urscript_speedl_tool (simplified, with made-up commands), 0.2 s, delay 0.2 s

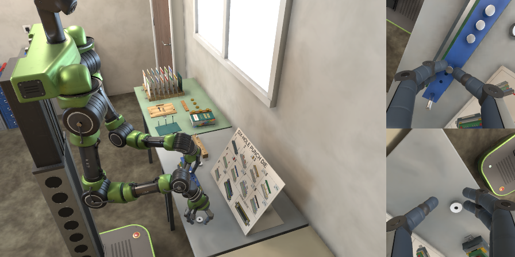R -1 1044 803, 0 100 0, -97 0 23, 38, tips 0 -28 145, 12 27 146, -12 27 146. L -32 1023 1083, -7 100 2, 72 3 70, 14, tips 0 10 145, 12 -13 145, -12 -30 147. Base. Camera 1935, -1 57 82, 100 2 0

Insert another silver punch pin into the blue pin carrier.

right: speedl(in_tool([0.000, 0.000, 0.000, 0.00, 0.00, 0.00]), a=5)
right: rq_move(178)
right: set_thumb([0.000, 0.000, 0.000])
right: set_index([0.000, 0.000, 0.000])
right: set_middle([0.000, 0.000, 0.000])
left: speedl(in_tool([0.000, 0.000, -0.005, 0.01, 0.05, 0.00]), a=5)
left: rq_move(255)
left: set_thumb([0.000, 0.000, 0.000])
left: set_index([0.000, 0.000, 0.000])
left: set_middle([0.000, 0.000, 0.000])
set_base([0.000, 0.000, 0.00])
